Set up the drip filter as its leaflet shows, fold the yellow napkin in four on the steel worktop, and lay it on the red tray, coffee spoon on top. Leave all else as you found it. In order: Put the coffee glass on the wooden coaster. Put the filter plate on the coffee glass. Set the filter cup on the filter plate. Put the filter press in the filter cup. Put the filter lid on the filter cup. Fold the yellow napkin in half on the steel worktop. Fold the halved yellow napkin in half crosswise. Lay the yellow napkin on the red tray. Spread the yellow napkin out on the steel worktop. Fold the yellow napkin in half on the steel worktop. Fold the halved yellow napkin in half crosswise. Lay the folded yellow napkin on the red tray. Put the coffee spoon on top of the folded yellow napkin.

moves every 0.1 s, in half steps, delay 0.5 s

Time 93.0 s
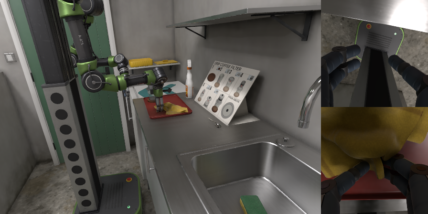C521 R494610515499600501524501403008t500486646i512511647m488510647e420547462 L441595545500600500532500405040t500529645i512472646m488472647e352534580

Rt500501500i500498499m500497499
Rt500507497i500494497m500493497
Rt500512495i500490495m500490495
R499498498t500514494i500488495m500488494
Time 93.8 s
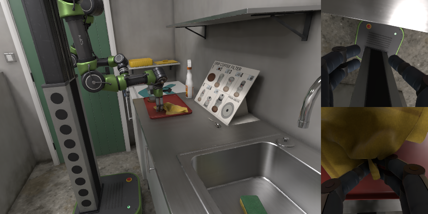C521 R494610515500600501524501403000t500490645i512505647m488504648e420547462 L441595545500600500532500405040t500529645i512472646m488472647e352534580

R486430471500506500500t500510496
R481428454500506500500m500491496
R477438434500508500500
R474456418500508500500i500492497
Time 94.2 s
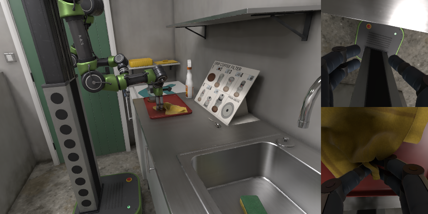C521 R494606514499600501524501403000t500491645i512504646m488503647e419548462 L442595545500600500532500405040t500529645i512472646m488472647e352534580

R473476409500508500500
R475490415498508501500
R480496430
R486498452498504501500
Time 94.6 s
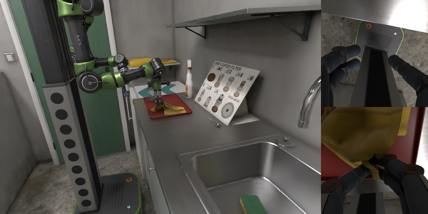C521 R491595508500600501520501402000t500491645i512504646m488503647e415548460 L442595545500600500532500405040t500529645i512472646m488472647e352534580

hold
hold
hold
hold
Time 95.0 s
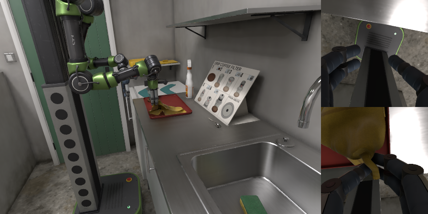C521 R488592494500600501516501401000t500491645i512504647m488503647e407547459 L441595545500600500532500405040t500529645i512472646m488472647e352534580

hold
hold
hold
hold
B500499500
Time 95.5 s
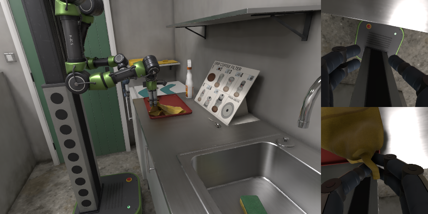C521 R487592491499600501515501401000t500491645i512504647m488503647e405547459 L442595545500600500532500405040t500529645i512472646m488472647e352534580

B500493500
R499500498 B501482500
B501470500
B501459500
B502450499
B502444499
B502440500
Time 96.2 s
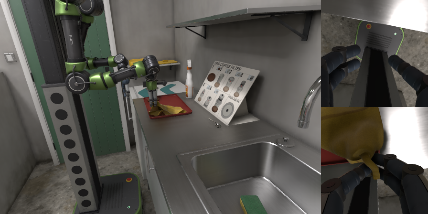C521 R487592490499600500515500401000t500491645i512504647m488503647e406547455 L442595544500600500532500405040t500529645i512472646m488472647e352534577

B502439500
B503440499
B502444499
B502450500
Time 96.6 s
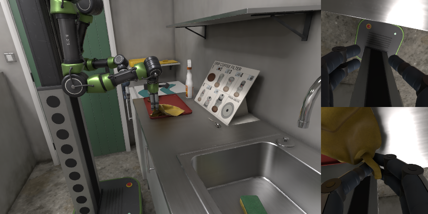C521 R490592470499600500515500401000t500491645i512504647m488503647e410547435 L445595525500600500532500405040t500529645i512472646m488472647e357534557

B502459500
B501468500
B500479500
B500491500
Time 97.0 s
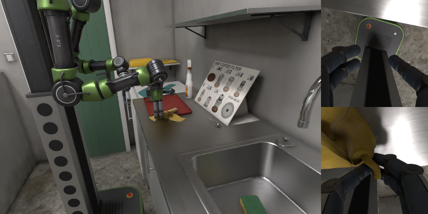C521 R495592444499600501515501401000t500491645i512504647m488503647e414547409 L450595498500600500532500405040t500529645i512472646m488472647e361534531

hold
hold
hold
hold
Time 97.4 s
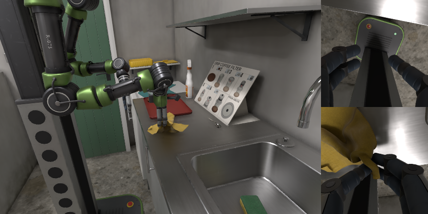C521 R498592427499600501515501401000t500491645i512504647m488503647e417547397 L454595482500600501532501405040t500529645i512472646m488472647e363534518

hold
hold
hold
hold
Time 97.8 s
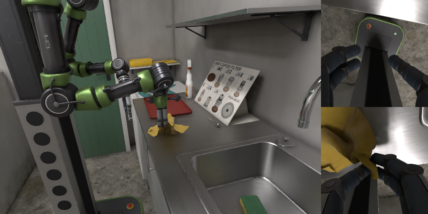C521 R498592427499600500515500401000t500491645i512504647m488503647e417547394 L453595481500600500532500405040t500529645i512472646m488472647e364534515

hold
L517498499500496500500t500504500i500496500m500496500
L540494496500492500500t500511500i500489500m500489500
L574492490500486500500
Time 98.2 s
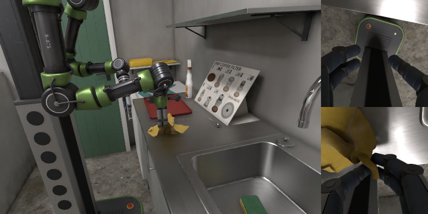C521 R499592426499600501515501401000t500491645i512504647m488503647e417547394 L454595481500600500532500405040t500529645i512472646m488472647e364534516

L601490488500480500500
L620488486500476500500
L631486486500472500500
L636488482500472500500
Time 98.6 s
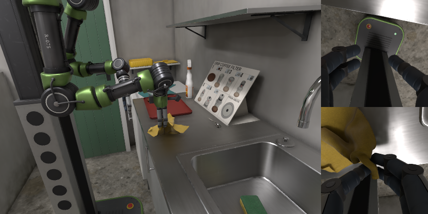C521 R498592426499600500515501401000t500491645i512504647m488503647e417547394 L454595481500600500532500405041t500530645i512471646m488472647e364534516

L636492477499470498500
L634500467499470498500
L631508460499470498500
L627516451499470498500
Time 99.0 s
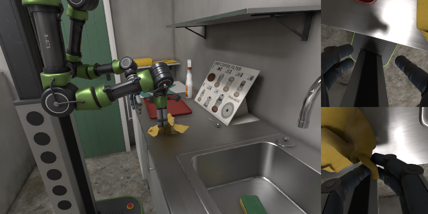C521 R499592426499600500515501401000t500491645i512504647m488503647e417547394 L471593479500600500543500410061t500540645i512461646m488462647e382543511

L621524442499472498500
L611530438499472498500
L599534437499474498500
L579530445499478498500
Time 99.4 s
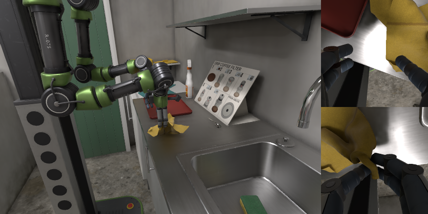C521 R499592426499600500515501401000t500491645i512504647m488503647e417547394 L491592476500600500556500417061t500540645i512461646m488461647e397546508

L556524457499484498500
L532514473
hold
hold
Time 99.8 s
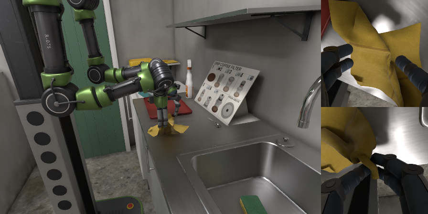C521 R499592426499600500515501401000t500491645i512504647m488503647e417547394 L514597466499600500570500429062t500540645i512461646m488461647e421547502

hold
hold
L496530502t500495500i500505500m500505500
L497558499
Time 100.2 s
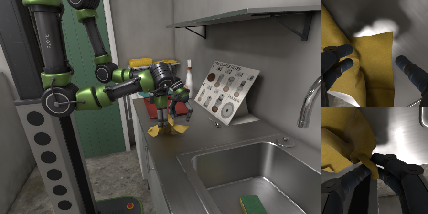C521 R499592426499600501515501401000t500491645i512504647m488503647e417547394 L523601459500600499576500435062t500540645i512461646m488461647e428546499

L496566500502500499500t500495500i500505500m500505500
L497552499t500495500i500505500m500505500
L498530501t500495500i500505500m500505500
Lt500495500i500505500m500505500
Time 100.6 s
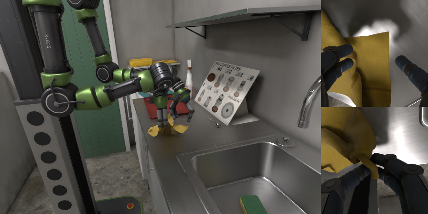C521 R499592426499600501515501401000t500491645i512504647m488503647e417547394 L524602459500600499576499435060t500539645i512462646m488462647e429546499

Lt500495500i500505500m500505500
Lt500495500i500505500m500505500
Lt500496500i500505500m500505500
Lt500496500i500504500m500505500
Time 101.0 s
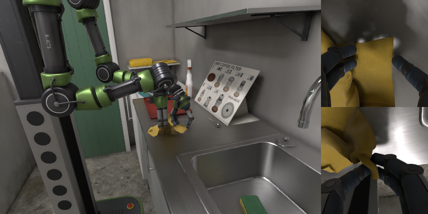C521 R499592426499600501515501401000t500491645i512504647m488503647e417547394 L523611459500600500576500435049t500534645i512467646m488467647e429546499

Lt500496500i500504500m500505500
Lt500496500i500504500m500505500
Lt500496500i500504500m500504500
Lt500496500i500504500m500504500
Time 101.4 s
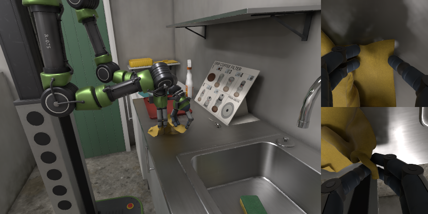C521 R498592426499600501515501401000t500491645i512504647m488503647e417547394 L524611459500600500576500435037t500527645i512473646m488472646e429546499

Lt500496500i500504500m500504500
Lt500496501m500504501
Lt500496501i500503501m500504501
Lt500495500i500503500m500504500
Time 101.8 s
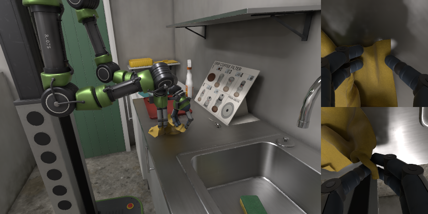C521 R499592426499600501515501401000t500491645i512504647m488503647e417547394 L524611459500600500576500435028t500523645i512477646m488478646e429546499

Lt500494500i500504501m500505500
Lt500494499i500505500m500505500
Lt500494500m500505500
Lt500494500i500505500m500505500
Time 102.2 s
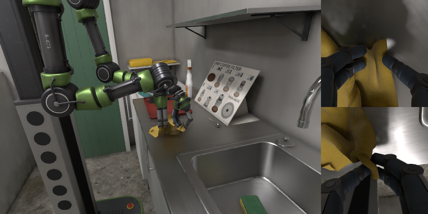C521 R499592426499600501515501401000t500491645i512504647m488503647e417547394 L524611458501600500576499435021t500519646i512481646m488482647e429546499

Lt500495500i500504500m500505500
Lt500495500i500504500m500505500
Lt500494500i500505500m500505500
Lm500505500
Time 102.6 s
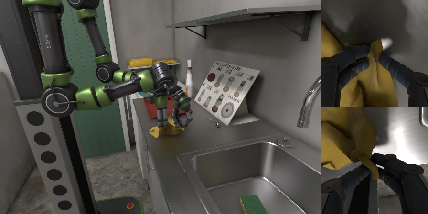C521 R499592426499600501515501401000t500491645i512504647m488503647e417547394 L524611459501600500576499435011t500514646i512485646m488486646e429546499

Lt500494500i500505500m500505500
Lt500494499i500505500m500506499
Lt500497499i500506500m500507499
Li500507500m500503499
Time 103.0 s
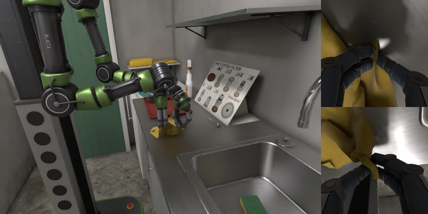C521 R499592426499600501515501401000t500491645i512504647m488503647e417547394 L524611458501600500576499435000t500508646i512490646m488492647e429546499

L494506502t500495497i500504498m500504498
L496494502t500489495i500506496m500508496
R499498503 L499476503t500484493i500509495m500511495
R495488513503500501500 L502458506499504498500t500484493i500510495
R489474526504500500500 L509444511500508496500
R483458546509500501500 L516432523501516491500t500486494
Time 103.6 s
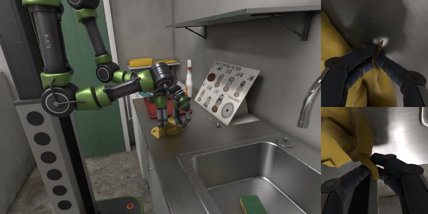C521 R499592426499600501515501401000t500491645i512504647m488503647e417547394 L524611459501600500576499435000t500508647i512495648m488494648e429546499

R479444563512500502500 L527420534502526488500i500510496
R479434574514500503500 L535412546502532484500t500487494
R480428580516498502500 L539408551503536481500
R478426581514498503500 L537406552503538481500
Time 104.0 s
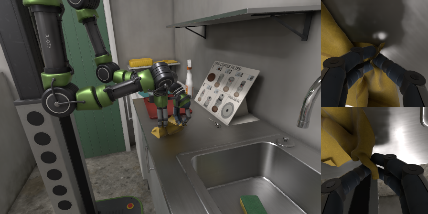C521 R499591427499600501514501401000t500491645i512504647m488503647e417547394 L524607459501600500576499434000t500506646i512493647m488495647e429546499

R478426581513498501500 L534404551503538481500
R478426581513498501500 L530402550503536481500m500510496
R478426581513498499500 L525400550504532479500
R478424581511498500500 L518398549504530479500
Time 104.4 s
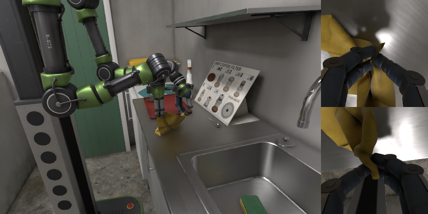C521 R495581439498600508515509401000t500491645i512504647m488503647e418547393 L530592466509600500563494423000t500506646i512493647m488494647e430546501

R478424581511498500500 L514396548504528479500
R479426578511496500500 L510394545503526481500
R480428576511496500500 L510398544503526481500
R482438566511498500500 L507412538504522483500
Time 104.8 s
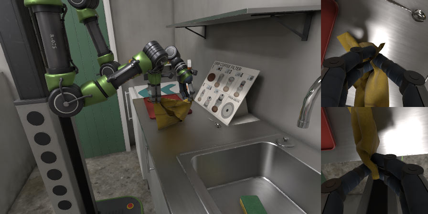C521 R493571451498599515516515402000t500491645i512504647m488503647e421547394 L535579473519598499547490412000t500506646i512493647m488494648e433545502

R485450552 L504430531503518486500
R490468533 L501454519
R494482516
R495494504502498499500
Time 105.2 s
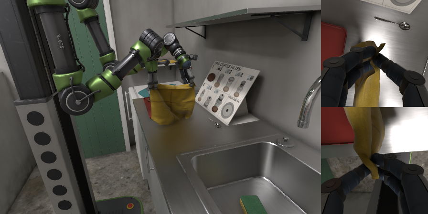C521 R489557466498598521518521404000t500491645i512504647m488503647e429548397 L538560482531595496530487405000t500506646i512493647m488494648e437544504

R496498500
hold
hold
hold
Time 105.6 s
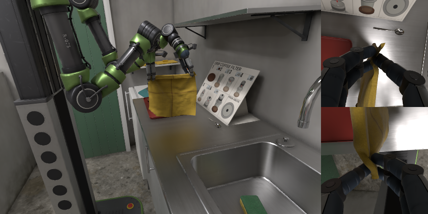C521 R488550473498597524518524404000t500491645i512504647m488503647e433547400 L539551486537593495521486403000t500506646i512493647m488494648e440543505

hold
hold
hold
hold
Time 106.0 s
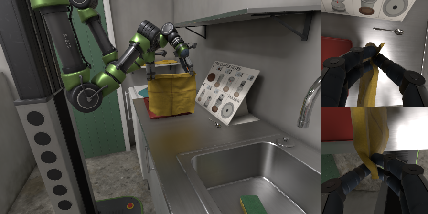C521 R487550473498597524519524405000t500491645i512504647m488503647e433547400 L539550486537593495521486403000t500506646i512493647m488494648e440543505

hold
hold
hold
hold
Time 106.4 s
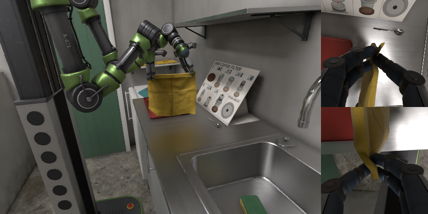C521 R487550473498597524519524405000t500491645i512504647m488503647e433547400 L539550486537593495521486403000t500506646i512493647m488494648e440543505

hold
hold
hold
hold
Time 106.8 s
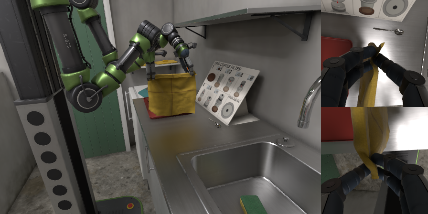C521 R487550473498597524519524405000t500491645i512504647m488503647e433547400 L539550486537593495521486403000t500506646i512493647m488494648e440543505

hold
hold
hold
hold
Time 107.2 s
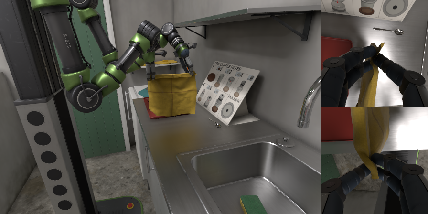C521 R487550473498597524519524405000t500491645i512504647m488503647e433547400 L539550486537593495521486403000t500506646i512493647m488494648e440543505

hold
R493502518 L494500518
R488504538498500501500 L490504537497500499500
R483506557497500499500 L485506558
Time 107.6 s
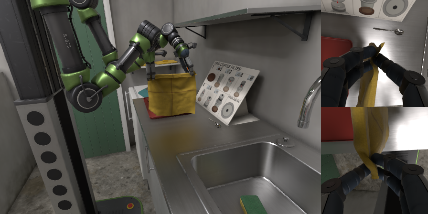C521 R487550473498597524519524405000t500491645i512504647m488503647e433547400 L539550486537593495521486403000t500506646i512493647m488494648e440543505

R480508567496500500500 L483510568496502500500
R481518562 L484520561
R484530544497500499500 L488532544501500502500
R492546508 L498546510504498505500
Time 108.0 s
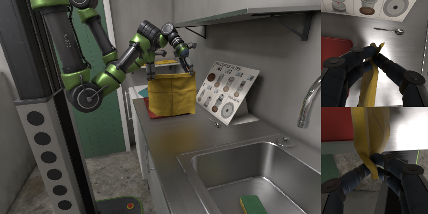C521 R487551475498597524519524405000t500491645i512504647m488503647e433547401 L539550488537593494521486403000t500506646i512493647m488494648e439543506

R502558473 L506556474508498508500
R508566447498502501500 L512564447511498511500
R511568434 L517568432512498512500
R513570427496500502500 L519568427513498514500
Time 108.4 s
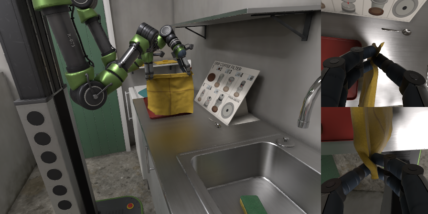C521 R484553485498598522519522404000t500491645i512504647m488503647e435547404 L537554498536593492520484403000t500506646i512493647m488494648e437544509

R515570427494500502500 L519568427511500515500
R515570427494500502500 L518568425509500516500
R513570427493500503500 L518568425509500516500
R512570425489498500500 L518568425504498516500
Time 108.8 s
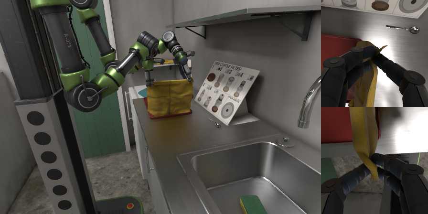C521 R485564479498598521518521404000t500491645i512504647m488503647e430547399 L538564492531595498522490403000t500506646i512493647m488494648e437544507

R512568425487498499500 L518568425501500517500
R515570427486500497500 L518568425496500517500
R515570427483500496500 L519568427496500517500
R515568428482500494500 L517566428494500516500
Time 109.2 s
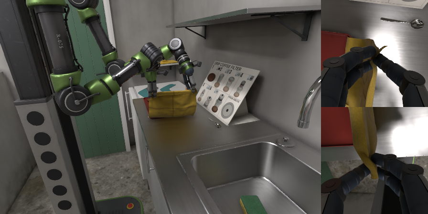C521 R488575467496598518518518403000t500491645i512504647m488503647e424547394 L542575480522597503523498403000t500506646i512493647m488494648e442543503

R514566429481498495500 L516564430490500513500
R513562432478498494500 L514562431485500511500
R513560434476498495500 L516558435482500508500
R512554436475496493500 L514554435481500506500
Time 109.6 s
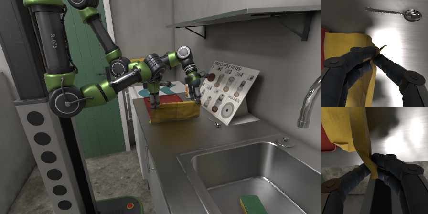C521 R491585457497599512518512402000t500491645i512504647m488503647e421547393 L544586469513599503523500403000t500506646i512493647m488494648e447540500

R513550438475494493500 L514548440479500502500
R510542446476494495500 L512542447480500500500
R509534455479494496500 L510534457482500499500
R505522472486496497500 L504520472488500498500
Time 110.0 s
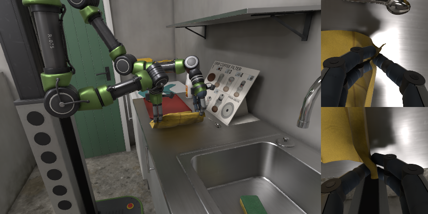C521 R493596445499600501519501402000t500491645i512504647m488503647e418547392 L547597457505600498524497403000t500506646i512493647m488494648e455536496

L501508487
hold
hold
hold
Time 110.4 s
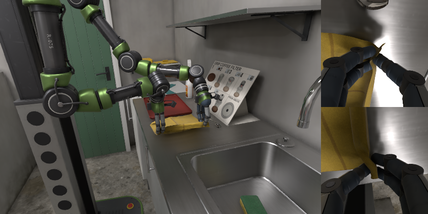C521 R496605435502599488522488403000t500491645i512504647m488503647e418547392 L550605447503599487523487404000t500506646i512493647m488494648e462532493

hold
hold
R500508489509500501500 L501508491509500501500
R502516480519500503500 L503516481519500503500
R504522472526500506500 L505522472526500504500
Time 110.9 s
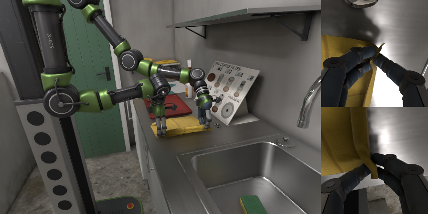C521 R496607432504599484523483404000t500491645i512504647m488503647e418547392 L550607445504599483523483404000t500506646i512493647m488494648e464531492

R504522472528498505500 L507522471526500506500
R502516480 L504514479519500505500
R500508489512500502500
hold
hold
